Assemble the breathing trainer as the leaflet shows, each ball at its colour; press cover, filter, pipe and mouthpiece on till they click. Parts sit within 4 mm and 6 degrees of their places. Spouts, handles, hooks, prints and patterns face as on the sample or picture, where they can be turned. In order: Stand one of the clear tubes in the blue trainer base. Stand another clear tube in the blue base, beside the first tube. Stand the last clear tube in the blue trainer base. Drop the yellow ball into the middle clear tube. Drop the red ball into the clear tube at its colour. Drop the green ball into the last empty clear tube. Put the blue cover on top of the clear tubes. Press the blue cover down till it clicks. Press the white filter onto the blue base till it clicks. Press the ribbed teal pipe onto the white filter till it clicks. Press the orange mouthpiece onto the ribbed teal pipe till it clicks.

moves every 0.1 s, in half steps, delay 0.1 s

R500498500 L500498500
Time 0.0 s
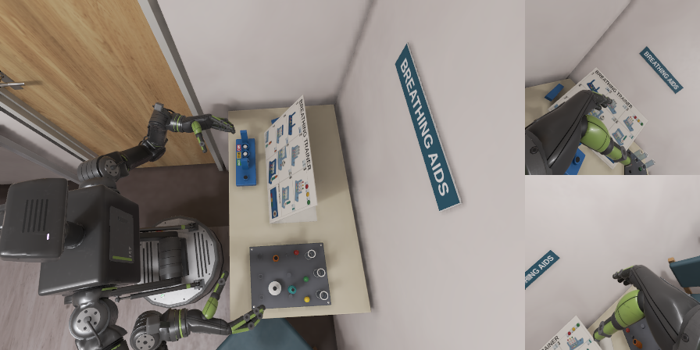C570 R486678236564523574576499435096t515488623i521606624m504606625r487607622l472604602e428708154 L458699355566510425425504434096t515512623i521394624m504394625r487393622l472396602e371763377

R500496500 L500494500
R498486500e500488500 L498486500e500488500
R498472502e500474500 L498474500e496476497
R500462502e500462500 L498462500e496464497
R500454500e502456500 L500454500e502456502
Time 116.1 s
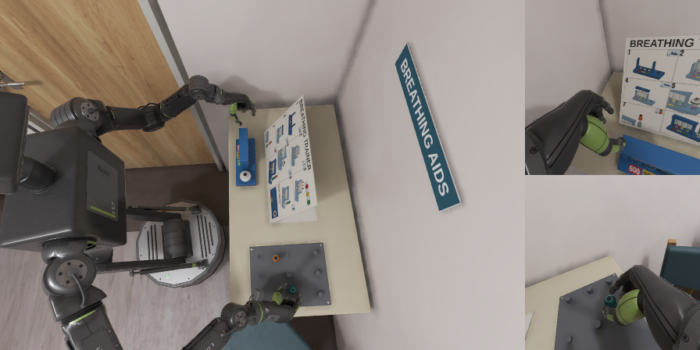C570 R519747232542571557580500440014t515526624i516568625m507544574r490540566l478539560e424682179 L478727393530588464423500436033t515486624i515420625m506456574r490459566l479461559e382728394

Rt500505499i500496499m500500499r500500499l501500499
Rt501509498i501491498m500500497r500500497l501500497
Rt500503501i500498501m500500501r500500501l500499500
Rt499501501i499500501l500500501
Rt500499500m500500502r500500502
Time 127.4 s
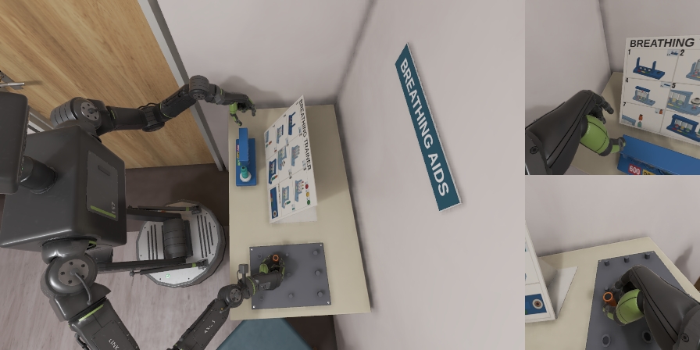C570 R506759258520571568596500471007t515530624i515562626m507543574r490540566l479539559e428690184 L478727393530588464423500436033t515486624i515420625m506456574r490459566l479461559e382728393

Rt500507498i501492497r500500499
Rt501516495i502485494m500500497r500500497l500501498
Rt503522492i504480491l501500497
R498494502m500500497r500500497l501500497
R497478503t502522493i503480492m500500497r500500497l501500498
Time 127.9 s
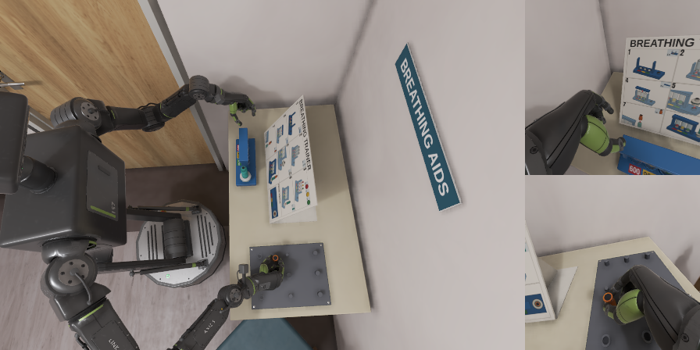C570 R506759258520571568596500471004t515532624i516559625m507543572r490540563l479539557e428690184 L478727393530588464423500436033t515486624i515420625m506456574r490459566l479461559e382728393

R494458511t502521493m500500497r500500497l500500498
R484446537m500500497r500500497l500500498
R472444565
R465448585m500500497r500501497l500501498e530496521
R464454592
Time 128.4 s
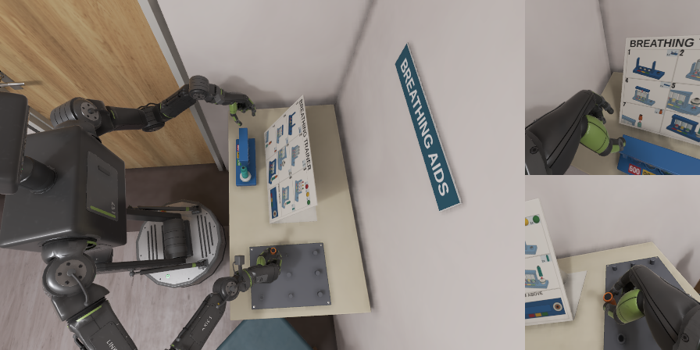C570 R503749266521571568596500470004t515532624i516559625m507544567r491540559l479539554e430686184 L478727393530588464423500436033t515486624i515420625m506456574r490459566l479461559e382728393

R463458596m500500497l500501498
R463462594m500501498r499501499
R463460594500498500500e547516557
R461460594
R461458596m500501499r500501499l500501499
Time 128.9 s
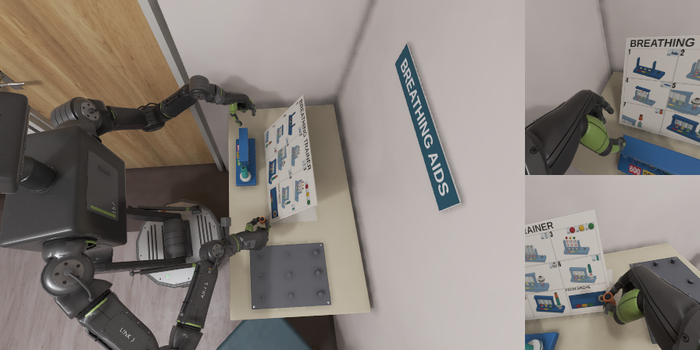C570 R494738292521571568596500471004t515532624i516559625m507544564r490542557l479541551e441690195 L478727393530588464423500436033t515486624i515420625m506456574r490459566l479461559e382728394

R463460594
R463460594e546512590
R463460594498500500500e545504598
R463460594e537504604
R464462592e529502602
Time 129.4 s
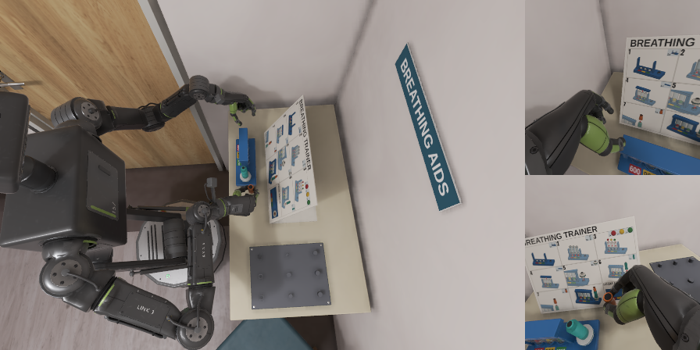C570 R484727319521571568596500471005t515532624i516559625m507545563r490542556l478541551e453694218 L478727393530588464423500436033t515486624i515420625m506456574r490459566l479461559e382728394

R466472583
R474484566
R484500537
R494514511
R498520498
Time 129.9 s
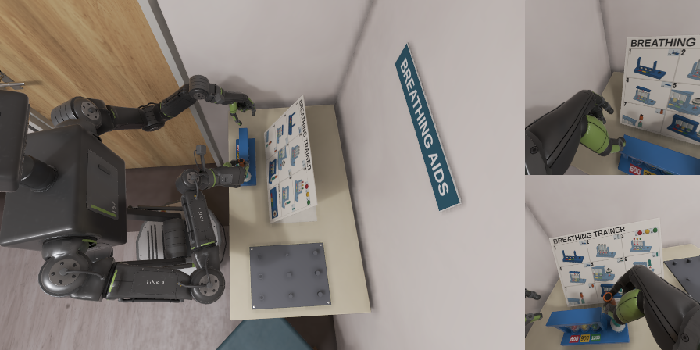C570 R477722340521571567596500471005t515532624i516559625m507545563r490542556l478541551e457696241 L478727394530588464423500436033t515486624i515420625m506456574r490459566l479461559e381728393

R499518496
R498512498
hold
R498498498
Re504492499
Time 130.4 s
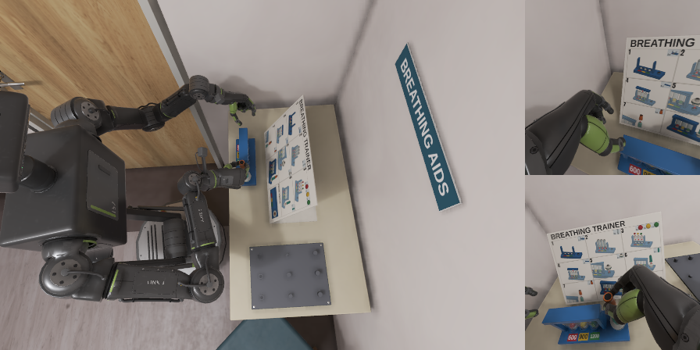C570 R477726340521571567596500471005t515532624i516559625m507545563r490542556l478541551e456699240 L478727393530588464423500436033t515486624i515420625m506456574r490459566l479461559e381728393

hold
hold
hold
hold
R499498496
hold
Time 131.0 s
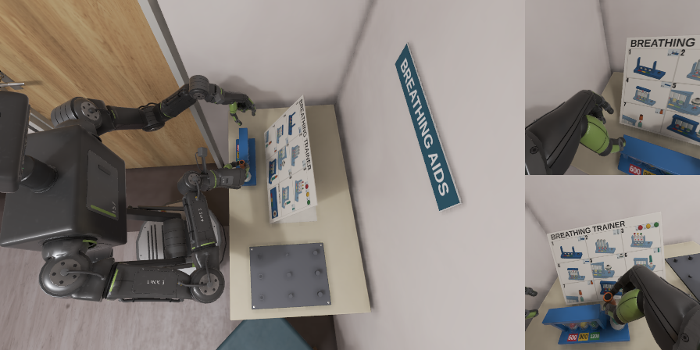C570 R477726339521571568596500471005t515532624i516559625m507545563r490542556l478541551e457698240 L478727393530588464423500436033t515486624i515420625m506456574r490459566l479461559e382728394

R499498496
hold
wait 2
R498504498502500500500
R498510498
R498512498502500502500
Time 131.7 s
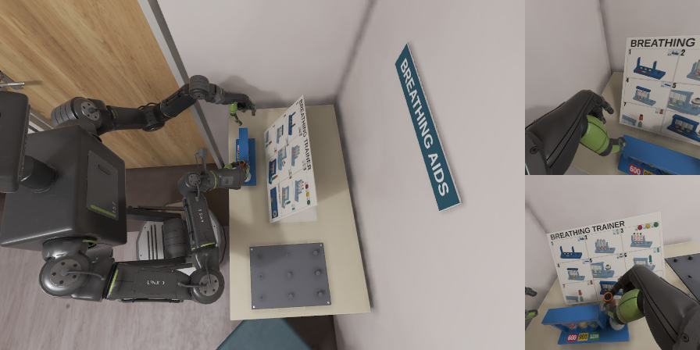C570 R477726339521571568596500471005t515532624i516559625m507545563r490542556l478541551e456698240 L478727393530588464423500436033t515486624i515420625m506456574r490459566l479461559e382728394

R498510498
R498510498
R498510498
R498506498t503521492r500501500
hold
